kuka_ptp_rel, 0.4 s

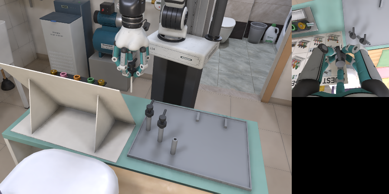R joints -10 16 94 0 69 -31, 585 95 254, 1 1 -100, 76 65 1, 24, tips 0 -20 145, 20 -6 146, 12 17 145, -12 17 145, -19 -6 145. Torso joints 693. Base. Camera 1134 447 634, -71 -38 -60, -50 86 5

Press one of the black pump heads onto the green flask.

PTP_REL {A1 11.60, A2 -3.68, A3 5.75, A4 -0.09, A5 -2.10, A6 -12.11}
GRIP(9.5)
